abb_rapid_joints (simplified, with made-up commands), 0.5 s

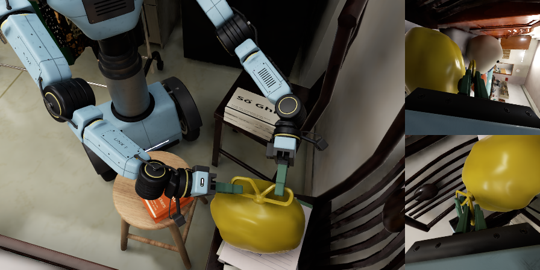R joints 56 -4 -31 34 -91 43 33, 679 58 722, 46 83 -31, -40 -12 -91, 11. L joints 56 13 -30 39 90 -40 11, 739 144 735, 69 -64 -34, 8 -40 91, 9. Torso joints 90. Camera 874 -159 1387, -47 29 -83, 51 86 1
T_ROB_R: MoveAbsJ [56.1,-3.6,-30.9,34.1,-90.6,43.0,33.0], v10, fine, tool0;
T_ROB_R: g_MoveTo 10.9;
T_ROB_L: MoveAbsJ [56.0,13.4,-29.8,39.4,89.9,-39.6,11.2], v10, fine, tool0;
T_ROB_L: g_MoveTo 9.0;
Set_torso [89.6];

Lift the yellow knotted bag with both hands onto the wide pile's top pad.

T_ROB_R: MoveAbsJ [55.1,0.0,-34.1,42.9,-94.3,43.8,43.0], v80, fine, tool0;
T_ROB_R: g_MoveTo 39.9;
T_ROB_L: MoveAbsJ [53.7,17.1,-32.4,50.1,84.1,-37.0,21.9], v100, fine, tool0;
T_ROB_L: g_MoveTo 40.0;
